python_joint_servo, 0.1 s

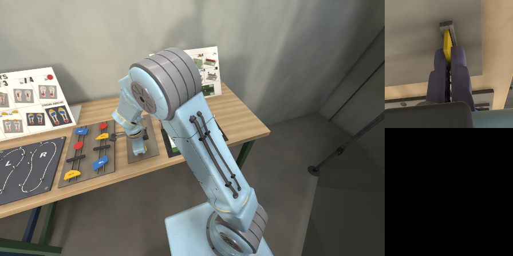R joints -34 28 -4 110 -10 49 105, 461 241 903, 0 0 -100, -100 -2 0, 3. Torso joints 460. Camera 15 158 1448, 65 -23 -73, -34 -94 0
arm.servo_j([-0.593, 0.489, -0.069, 1.927, -0.178, 0.848, 1.833])
arm.gripper.move(0.003)
torso.move(0.460)

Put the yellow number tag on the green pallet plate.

arm.servo_j([-0.566, 0.426, -0.036, 1.948, -0.219, 0.896, 1.701])
arm.gripper.move(0.000)
